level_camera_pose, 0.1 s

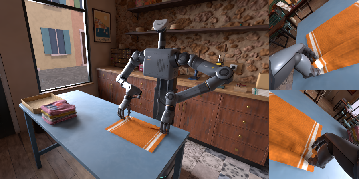R -58 537 996, 13 99 10, -71 16 -69, 36, tips 17 21 123, 26 73 125, 6 73 124, -15 73 121. L 213 535 822, 5 99 16, 41 -17 90, 36, tips 17 -21 124, 26 -73 125, 6 -73 125, -15 -73 121. Base. Camera 562, 1 30 95, 100 -2 0
R486634499513599510429516431036t500500500i500500500m500500500r500500500 L553634456505599516541483590036t500500500i500500500m500500500r500500500 B500500500

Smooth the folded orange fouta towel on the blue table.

R487634501512599510429516431036 L554634458505599516541483590036
